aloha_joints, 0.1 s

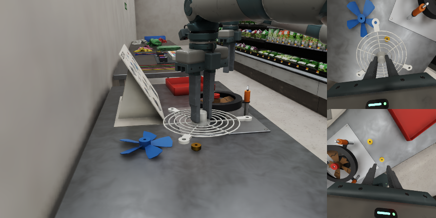R joints 106 47 -91 113 -76 95 -94, 542 -232 976, 0 0 -100, -34 -94 0, 38. L joints 115 54 -108 107 -75 88 12, 570 325 957, 1 -1 -100, -62 -78 0, 29. Torso joints 593. Camera 469 959 1189, 29 -90 -32, -96 -29 -3
[2.014, 0.939, -1.883, 1.869, -1.316, 1.533, 0.217, 0.22, 1.855, 0.812, -1.592, 1.968, -1.322, 1.660, -1.633, 0.30, 0.593]

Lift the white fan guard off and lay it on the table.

[1.973, 1.064, -1.924, 1.831, -1.392, 1.513, 0.061, 0.00, 1.855, 0.812, -1.592, 1.968, -1.322, 1.661, -1.632, 0.30, 0.593]
